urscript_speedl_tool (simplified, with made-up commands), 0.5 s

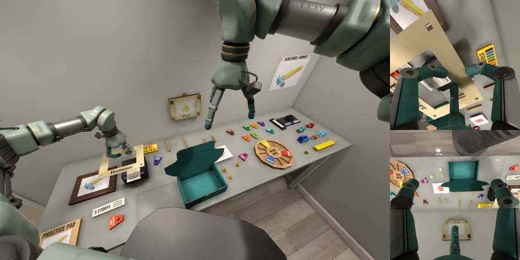R 90 230 334, 0 100 0, -98 0 18, 142, tips 0 -82 147, 71 41 147, -71 41 147. L -376 555 428, 0 100 2, -34 -2 94, 34, tips 0 30 134, 19 -13 132, -19 -12 132. Base. Camera 695, 0 67 74, 100 0 0

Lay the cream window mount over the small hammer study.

right: speedl(in_tool([0.000, 0.000, 0.000, 0.00, 0.00, 0.00]), a=5)
right: rq_move(0)
right: set_thumb([0.000, 0.000, 0.000])
right: set_index([0.000, 0.000, 0.000])
right: set_middle([0.000, 0.000, 0.000])
left: speedl(in_tool([0.216, 0.001, 0.007, -0.01, 0.01, 0.00]), a=5)
left: rq_move(221)
left: set_thumb([0.000, 0.000, 0.000])
left: set_index([0.000, 0.000, 0.000])
left: set_middle([0.000, 0.000, 0.000])
set_base([0.000, 0.000, 0.000])
